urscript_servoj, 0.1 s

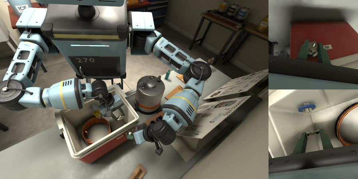R joints 99 6 -97 109 63 -66 82, 351 126 906, 12 39 -91, 44 -85 -30, 36. L joints 98 49 -95 92 119 -69 -123, 457 188 897, -27 -53 -80, 47 -80 37, 25. Torso joints 457. Base. Camera 703 146 1542, -64 9 -76, 7 100 6
servoj([1.7240, 0.1095, -1.6920, 1.9055, 1.1045, -1.1514, 1.4363]) # right
rq_move(171) # right
servoj([1.7102, 0.8621, -1.6510, 1.6127, 2.0739, -1.2018, -2.1483]) # left
rq_move(197) # left
set_torso([0.457])
set_base([0.000, 0.000, 0.0000])

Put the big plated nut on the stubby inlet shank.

servoj([1.7240, 0.1108, -1.6920, 1.9075, 1.1038, -1.1514, 1.4371]) # right
rq_move(194) # right
servoj([1.7080, 0.8590, -1.6498, 1.6130, 2.0777, -1.2024, -2.1457]) # left
rq_move(254) # left
set_base([0.000, 0.000, 0.0001])
